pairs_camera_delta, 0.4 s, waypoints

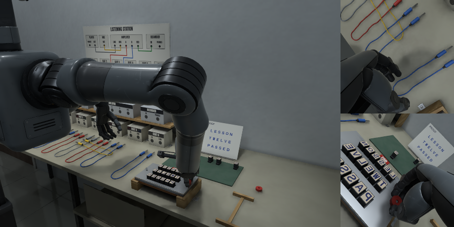R 66 256 937, 1 95 31, 27 -30 91, 16, tips 14 29 123, 25 61 124, 6 63 124, -13 40 59. L -252 86 1130, 62 77 -13, 59 -57 -57, 46, tips 17 -16 124, 26 -79 125, 6 -78 124, -15 -79 121. Base. Camera 607, -1 -95 -31

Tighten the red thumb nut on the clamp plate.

R: position x=+2 y=+0 z=+1 rotation rx=+0.3 ry=+27.6 rz=+8.9 grip=-15 thumb thumb_x=+7 thumb_y=+28 thumb_z=-10 index index_x=-1 index_y=-11 index_z=-4 middle middle_x=+0 middle_y=-14 middle_z=-6 ring ring_x=+0 ring_y=+0 ring_z=-1 | L: position x=+2 y=+0 z=+1 rotation rx=-0.1 ry=+0.0 rz=-0.1 grip=-1 thumb thumb_x=+0 thumb_y=+0 thumb_z=+0 index index_x=+0 index_y=+0 index_z=+0 middle middle_x=+0 middle_y=+0 middle_z=+0 ring ring_x=+0 ring_y=+0 ring_z=+0 | base forward=+0 left=+0 turn_left=+0.0
